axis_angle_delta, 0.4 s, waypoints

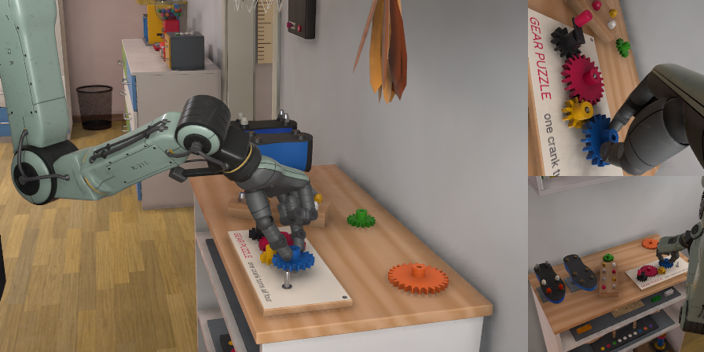R 405 -325 58, 18 -35 -92, 92 38 3, 7, tips 20 38 148, 21 74 150, 8 54 77, -14 52 68. Base. Camera -154 -1148 508, 50 81 -32, 85 -52 1

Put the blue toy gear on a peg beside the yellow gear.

position: 0.0 0.0 -1.0; rotation: -0.56 -0.36 -0.74 0.1; gripper: 0.0; thumb: 0.1 0.6 -0.1; index: 0.1 -0.6 -0.2; middle: 0.0 0.0 -0.1; ring: 0.0 0.0 0.0
base: 0.1 0.0 0.0
